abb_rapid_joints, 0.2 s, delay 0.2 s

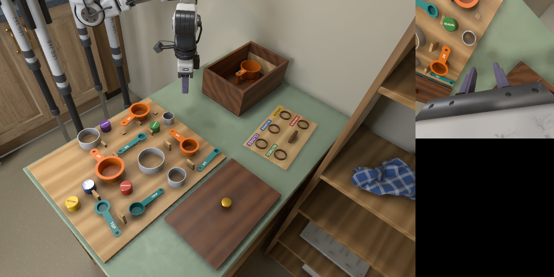R joints -51 105 83 101 74 94 86, 735 -10 150, 0 0 -100, -68 73 0, 37. Torso joints 622. Base. Camera 1244 -590 770, -37 54 -76, 78 62 7
MoveAbsJ [-51.1,105.0,83.0,101.1,74.1,93.9,85.7], vmax, fine, tool0;
g_MoveTo 37.1;
Set_torso [621.9];
Set_base [0.0,0.0,0.0];

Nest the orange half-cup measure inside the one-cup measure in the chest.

MoveAbsJ [-36.3,104.2,83.4,101.1,74.7,93.4,93.3], vmax, fine, tool0;
